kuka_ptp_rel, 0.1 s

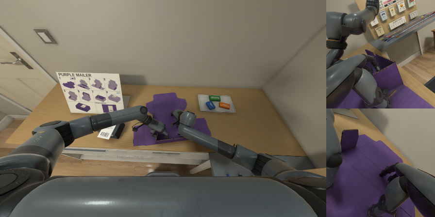R joints 15 37 -57 101 4 -53 55, 500 -89 17, -2 0 -100, 97 24 -1, 57, tips 18 -1 124, 29 101 124, 6 43 75, -13 40 67. L joints 39 42 -70 92 112 -51 -68, 380 14 19, -27 -21 -94, 16 95 -26, 28, tips 20 -16 109, 27 -77 109, 6 -44 74, -13 -40 67. Torso joints 766. Base. Head 0 55. Camera 119 1 710, 58 0 -82, 0 -100 0

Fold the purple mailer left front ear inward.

R: PTP_REL {A1 0.00, A2 -0.08, A3 -0.02, A4 -0.16, A5 -0.05, A6 0.10, A7 0.02}
R: GRIP(55.8)
R: SET_index({index_x -0.1, index_y -1.2, index_z 1.1})
L: PTP_REL {A1 0.35, A2 -0.45, A3 0.12, A4 -0.95, A5 0.33, A6 -1.31, A7 -0.86}
L: GRIP(13.0)
L: SET_thumb({thumb_x -1.1, thumb_y 0.6, thumb_z 0.4})
L: SET_middle({middle_x 0.0, middle_y 0.0, middle_z 1.0})
